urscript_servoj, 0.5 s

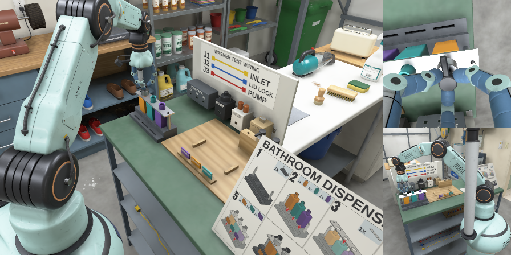R joints -29 41 68 -2 67 -8, 544 295 159, 1 1 -100, 80 61 1, 16, tips 0 -15 144, 14 9 145, -15 10 145. Torso joints 320. Base. Camera -121 -491 679, 63 51 -59, 63 -78 1
servoj([-0.5004, 0.7208, 1.1810, -0.0352, 1.1685, -0.1383])
rq_move(226)
set_thumb([0.000, -0.015, 0.144])
set_index([0.014, 0.009, 0.145])
set_middle([-0.015, 0.010, 0.145])
set_torso([0.320])
set_base([0.000, 0.000, 0.0000])

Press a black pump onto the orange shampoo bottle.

servoj([-0.5001, 0.7224, 1.1688, -0.0361, 1.1879, -0.1388])
rq_move(216)
set_thumb([0.000, 0.013, 0.127])
set_index([-0.019, -0.011, 0.116])
set_middle([0.019, -0.010, 0.117])
set_torso([0.319])
